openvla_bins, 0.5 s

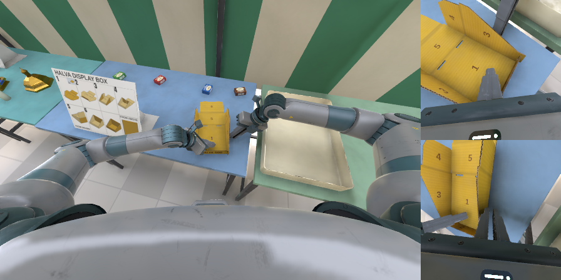R 117 -23 712, -43 37 82, 90 22 37, 10. L 10 24 712, 56 14 82, 59 62 -51, 0. Base. Head -1 59. Camera 644, 0 -51 -86

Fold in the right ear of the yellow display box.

141 77 154 115 181 93 81 128 128 128 128 128 128 1 128 128 128 128 128
